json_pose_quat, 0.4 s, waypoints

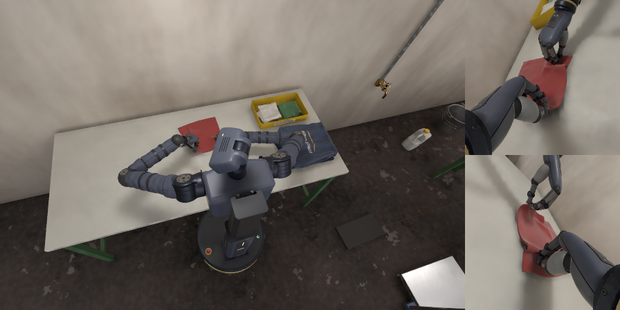R 479 -27 816, 28 22 -93, 47 82 34, 0, tips 14 45 123, 22 51 126, 5 51 125, -13 47 122, -27 49 109. L 454 136 860, 0 0 -100, -66 75 0, 1, tips 16 -42 122, 21 -58 125, 4 -57 125, -12 -53 122, -27 -54 109. Base. Camera -368 184 2170, 47 -18 -87, -28 -96 5
{"right": {"position": [0.479, -0.027, 0.816], "rotation": [0.108, 0.263, 0.947, 0.147], "gripper": 0.000, "thumb": [0.014, 0.045, 0.123], "index": [0.022, 0.051, 0.126], "middle": [0.005, 0.051, 0.125], "ring": [-0.013, 0.047, 0.122], "little": [-0.027, 0.049, 0.109]}, "left": {"position": [0.454, 0.136, 0.860], "rotation": [0.001, -0.352, 0.936, 0.002], "gripper": 0.001, "thumb": [0.016, -0.042, 0.122], "index": [0.021, -0.058, 0.125], "middle": [0.004, -0.057, 0.125], "ring": [-0.012, -0.053, 0.122], "little": [-0.027, -0.054, 0.109]}, "base": [0.000, 0.000, 0.000]}

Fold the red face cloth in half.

{"right": {"position": [0.480, -0.027, 0.813], "rotation": [0.108, 0.264, 0.947, 0.146], "thumb": [0.017, 0.059, 0.117], "index": [0.020, 0.041, 0.122], "middle": [0.005, 0.047, 0.123]}, "left": {"position": [0.445, 0.163, 0.853], "rotation": [-0.002, -0.322, 0.947, 0.002], "gripper": 0.000, "thumb": [0.017, -0.052, 0.118], "index": [0.020, -0.050, 0.122], "middle": [0.004, -0.052, 0.123], "ring": [-0.012, -0.052, 0.122]}}
